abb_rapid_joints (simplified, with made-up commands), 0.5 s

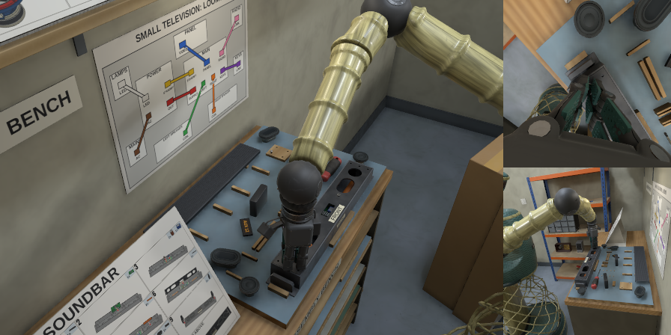R joints 117 20 60 107 111 65 59, 668 44 87, 0 0 -100, 27 -96 0, 8. Torso joints 571. Base. Camera 631 727 897, 15 -77 -62, -98 -18 -1
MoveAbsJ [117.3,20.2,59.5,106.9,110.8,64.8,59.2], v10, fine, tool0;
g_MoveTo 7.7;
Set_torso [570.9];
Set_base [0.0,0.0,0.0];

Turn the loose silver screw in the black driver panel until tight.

MoveAbsJ [123.0,14.9,52.2,105.6,118.1,58.0,117.1], v60, fine, tool0;
g_MoveTo 0.0;
Set_base [0.1,0.0,0.0];
